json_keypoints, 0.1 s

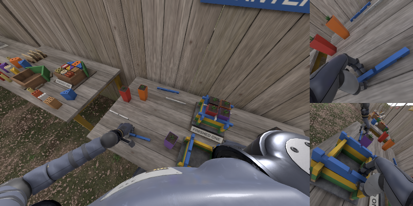R 117 -356 114, 3 10 -99, 65 75 9, 8, tips 15 36 123, 25 58 125, 6 59 125, -10 43 56, -22 42 51. L 387 81 20, 0 0 -100, -85 53 0, 22, tips 14 -29 125, 24 -65 125, 6 -65 125, -10 -40 66, -22 -39 60. Base. Camera 120 -18 702, 56 -15 -82, -26 -97 0
{"right": {"points": [113.8, -368.4, 233.7, 108.2, -367.0, 113.0, 126.4, -345.9, 115.6], "thumb": [14.9, 35.7, 123.4], "index": [24.5, 58.2, 125.5], "middle": [5.7, 59.0, 124.5], "ring": [-10.1, 42.9, 55.9], "little": [-22.1, 41.8, 50.8]}, "left": {"points": [387.0, 80.8, 140.0, 369.1, 92.1, 20.1, 404.5, 69.9, 20.0], "thumb": [14.5, -28.5, 124.6], "index": [23.8, -65.3, 124.9], "middle": [6.1, -65.3, 125.0], "ring": [-10.2, -40.1, 65.9], "little": [-21.6, -39.5, 59.8]}, "base": [0.0, 0.0, 0.000]}

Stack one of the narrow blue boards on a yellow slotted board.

{"right": {"points": [112.2, -367.0, 226.7, 109.9, -364.0, 106.3, 122.9, -348.9, 108.1], "thumb": [18.0, 62.6, 111.1], "index": [21.0, 42.6, 119.3], "middle": [5.8, 46.3, 118.5], "ring": [-10.2, 43.4, 55.7], "little": [-21.8, 41.7, 50.6]}, "left": {"points": [387.1, 80.7, 139.9, 369.1, 92.1, 19.9, 404.6, 69.9, 19.8], "thumb": [14.6, -28.4, 124.7], "middle": [6.1, -65.4, 125.1], "ring": [-10.2, -40.1, 65.8], "little": [-21.1, -39.5, 59.4]}, "base": [-0.1, 0.0, 0.000]}
